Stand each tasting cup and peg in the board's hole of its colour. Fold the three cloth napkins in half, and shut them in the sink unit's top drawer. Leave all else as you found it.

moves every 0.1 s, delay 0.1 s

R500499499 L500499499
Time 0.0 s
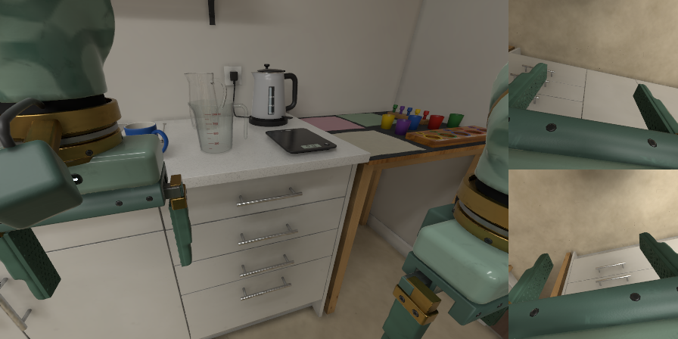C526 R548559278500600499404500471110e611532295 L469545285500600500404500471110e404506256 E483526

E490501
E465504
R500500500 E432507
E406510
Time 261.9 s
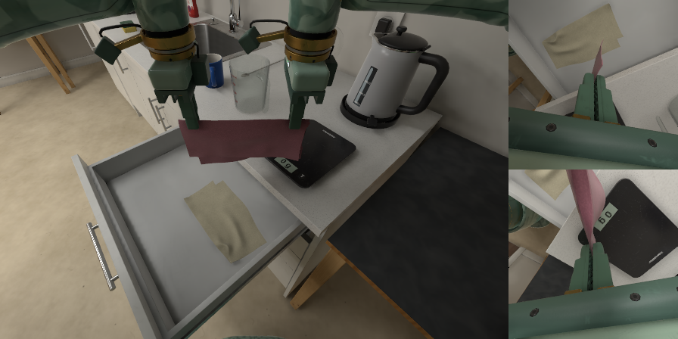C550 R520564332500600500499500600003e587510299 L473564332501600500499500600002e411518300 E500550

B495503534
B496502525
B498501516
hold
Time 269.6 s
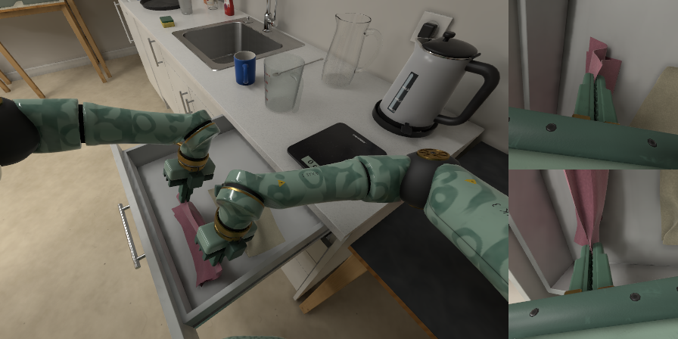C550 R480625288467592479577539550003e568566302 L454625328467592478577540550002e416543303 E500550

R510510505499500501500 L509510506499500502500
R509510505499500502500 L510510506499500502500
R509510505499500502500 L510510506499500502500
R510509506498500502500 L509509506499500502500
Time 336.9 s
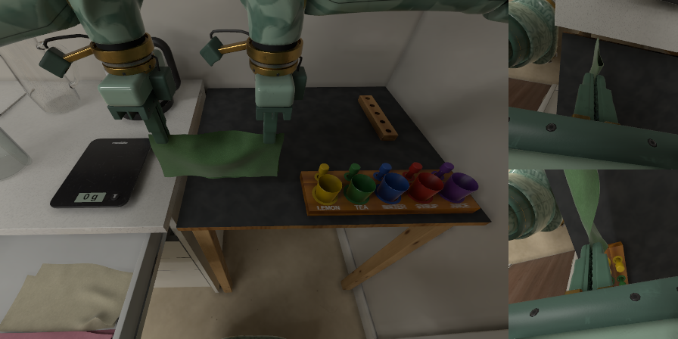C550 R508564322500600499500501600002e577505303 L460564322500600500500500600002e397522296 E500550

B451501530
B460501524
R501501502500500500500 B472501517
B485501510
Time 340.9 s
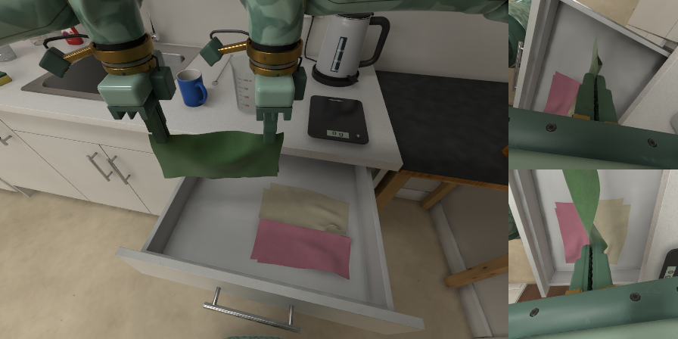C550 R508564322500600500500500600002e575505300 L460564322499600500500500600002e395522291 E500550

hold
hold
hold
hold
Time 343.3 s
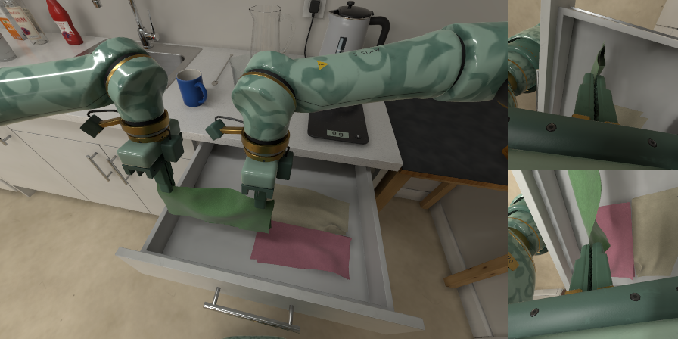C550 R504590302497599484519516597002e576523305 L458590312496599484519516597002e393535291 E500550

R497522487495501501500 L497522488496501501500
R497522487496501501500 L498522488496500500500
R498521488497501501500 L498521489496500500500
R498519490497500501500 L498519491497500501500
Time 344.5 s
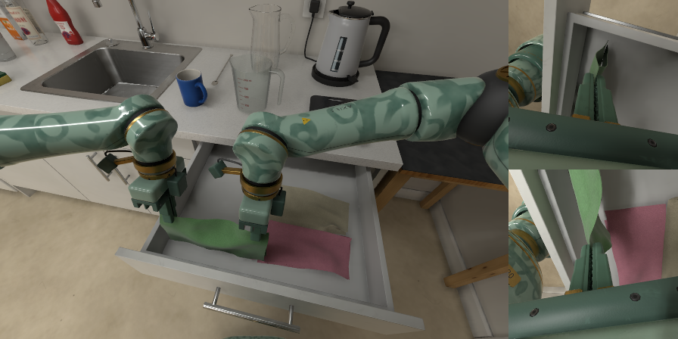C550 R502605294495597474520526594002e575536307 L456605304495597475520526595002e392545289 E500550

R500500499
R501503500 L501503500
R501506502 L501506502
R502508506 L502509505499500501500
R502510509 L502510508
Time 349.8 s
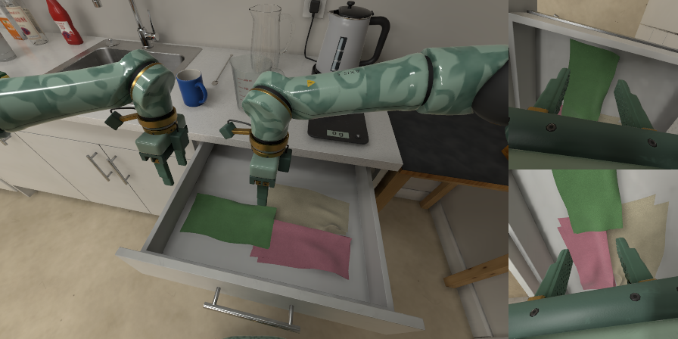C550 R507598316497600490521510597056e576526306 L453596328498600490521510597057e393536291 E500550

R494478480502500499500 L484476486502500499500
R494479480502500500510 L484476485501500499510
R495479480502500500500 L485476486501500500500
R495479480502500499511 L485477486502500500510
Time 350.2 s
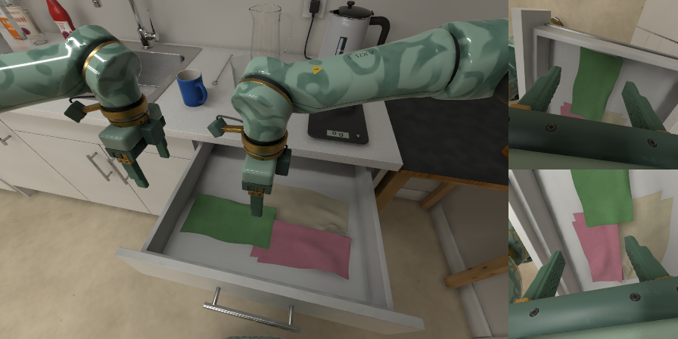C550 R504590308498600494521506598076e575521305 L447586323499600494521506598078e387533286 E500550

R494479480502500499500 L485477486502500500500
R494479480502500499509 L484477486502500500509
R495480481502500500500 L485478487502500499500
R496482482501500500504 L487480488502500499503
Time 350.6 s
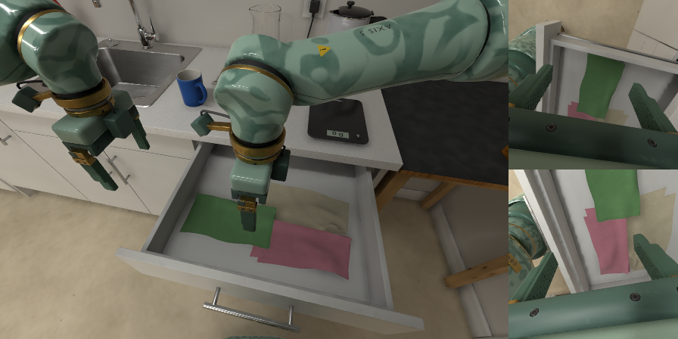C550 R502580299500600498521502598096e573514304 L440576317499600497521503598097e380528278 E500550

R497487487501500499500 L491484491
R497492492 L494490494
R499496496500500500500 L497495497
hold
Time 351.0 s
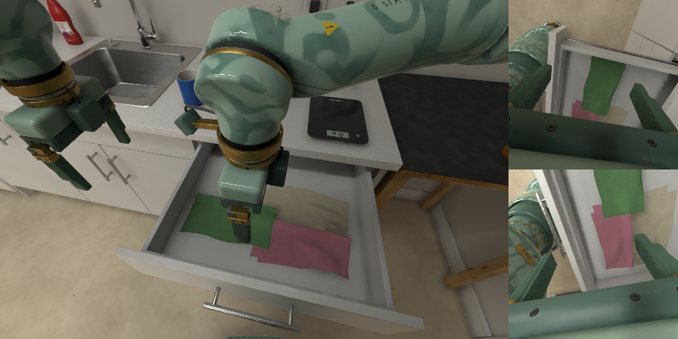C550 R501575294500600500521500598100e571510303 L436569313500600499521500598100e377526272 E500550

hold
hold
B499500500
B491500500
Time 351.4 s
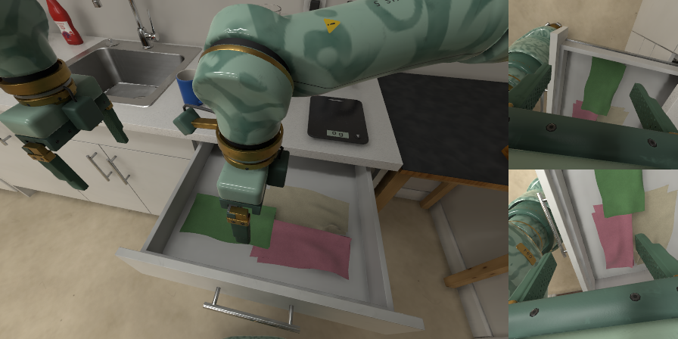C550 R501574293500600500521500598100e571510303 L435569313500600499521501598100e376525272 E500550

R500499499 B476500500
L500498496501500500500 B462500500
B454500500
B452500499
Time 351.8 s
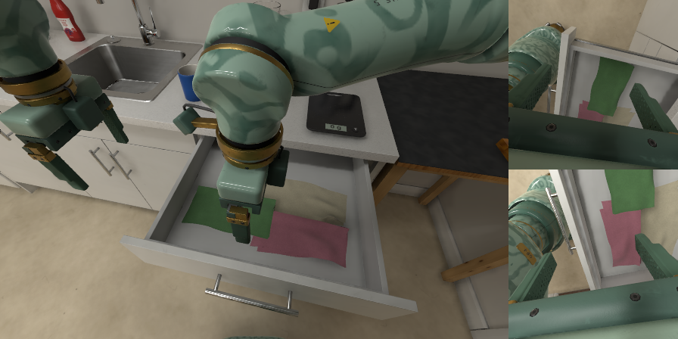C550 R501574293500600499521501598100e571510302 L435569312500600499521501598100e376525271 E500550

B457500499
B469500500
B484500500
hold
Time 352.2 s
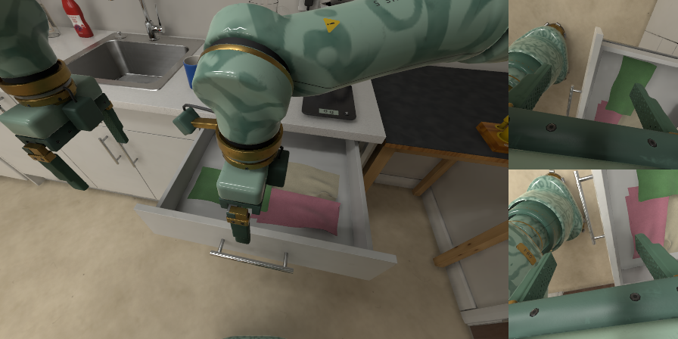C550 R501574294500600500521500598100e571510304 L435569313500600500521500598100e376526273 E500550

hold
hold
hold
hold
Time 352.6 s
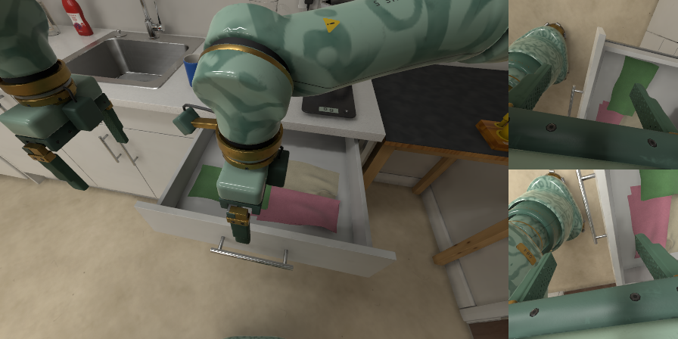C550 R501574293500600499521501598100e571510302 L435569313500600499521501598100e376525271 E500550

hold
R499507498500500500495
R498514493500500500483
R497523489
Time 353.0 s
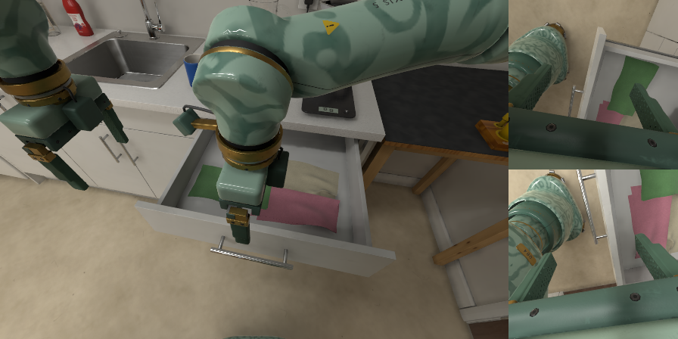C550 R500575293500600499521500598095e570511303 L435569313500600500521500598100e376526272 E500550

R496531487500500500489
R496534486
R496534485499500501489
R496534485
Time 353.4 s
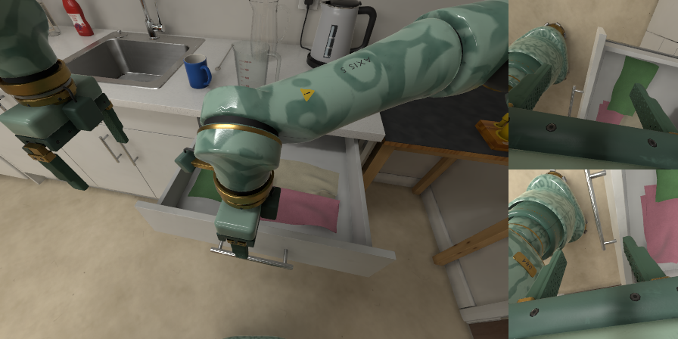C550 R499588288501600499521500598072e566518306 L435569313500600500521500598100e376526272 E500550

R496534486500500501489
R496535487
R497535488500499500500
R498536492
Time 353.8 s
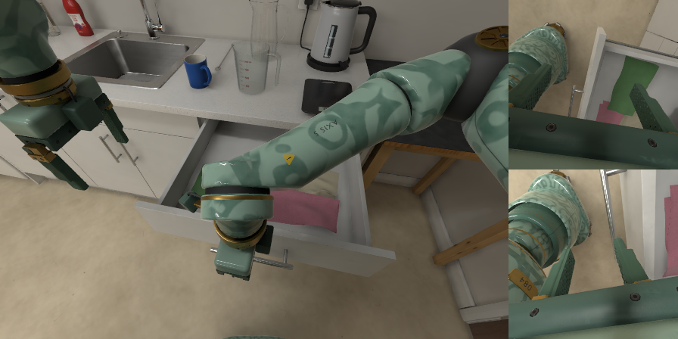C550 R497604282500600499521501598050e561529307 L435569313500600500521500598100e376526272 E500550

R499536495
R500536497
R500536499
R500535499
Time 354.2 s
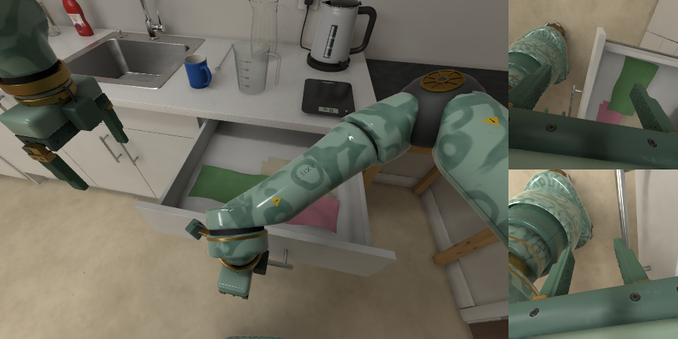C550 R496620279500600498521502598050e557540308 L435569313500600500521500598100e376526272 E500550

R500531499
R500523500
R500514500
R501507499
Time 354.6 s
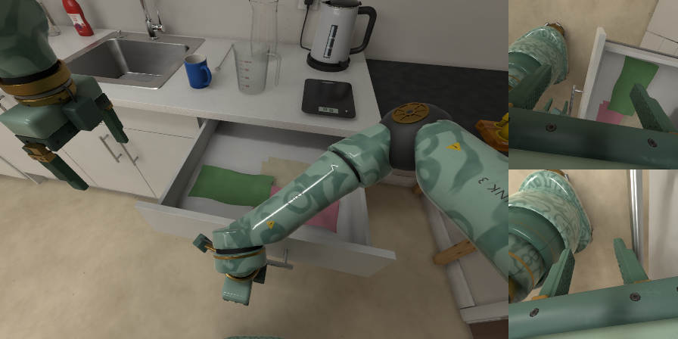C550 R496635279500600498521502598050e555550306 L435569313500600500521500598100e376526272 E500550

hold
hold
hold
R501499505
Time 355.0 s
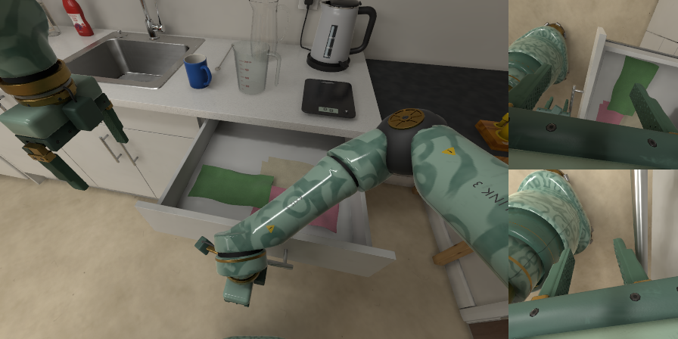C550 R496636279500600498521502598050e555550306 L435569313500600500521500598100e376526272 E500550

R502499510501500500500
R503500517502500500500
R505500523503500500504
R506501529504500500500
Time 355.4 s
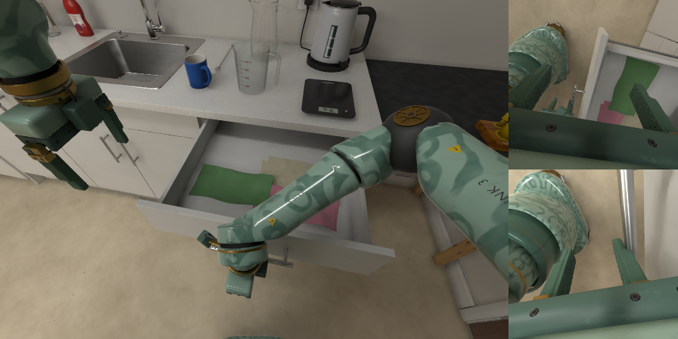C550 R497636284500600500521500598049e557549307 L435569313500600500521500598100e376526272 E500550

R506501529504500499508
R506501527504500499500
R505501526504500499507
R506501526504500499500
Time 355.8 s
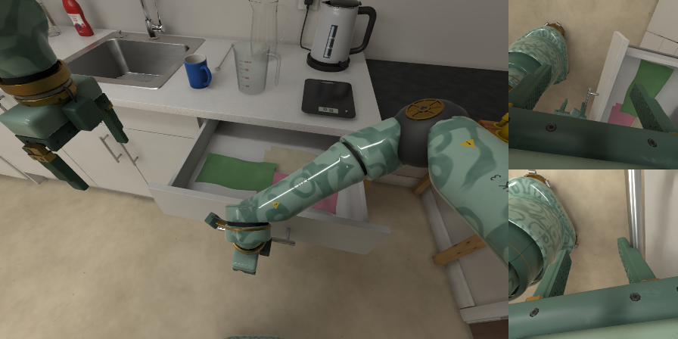C550 R500637295501600505521495598066e560547307 L435569313500600500521500598100e376526272 E500550

R506501526504500499506
R506502526505500499500
R506502526505500499507
R506502526505500499500
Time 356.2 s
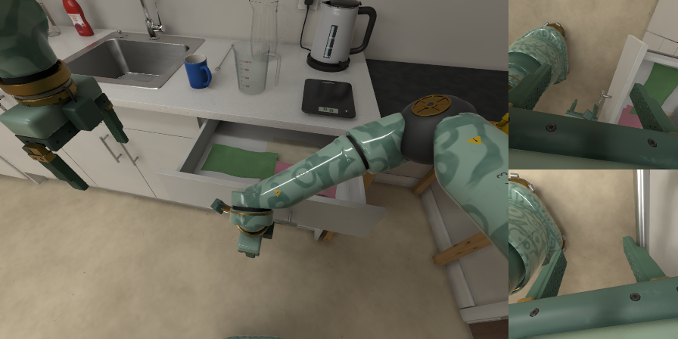C550 R502638306502599512521488597078e561546307 L435569313500600500521500598100e376526272 E500550

R506502526505500499508
R506502525505500499500
R506502526505500499507
R506502525505500499500
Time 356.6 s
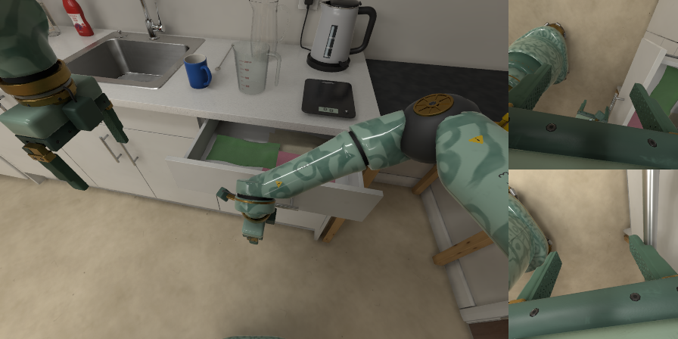C550 R504639317503598518520481596092e562545307 L435569313500600500521500598100e376526272 E500550

R506501525505500499507
R506501525505500499500
R506501526505500499500
R506501525504500499500
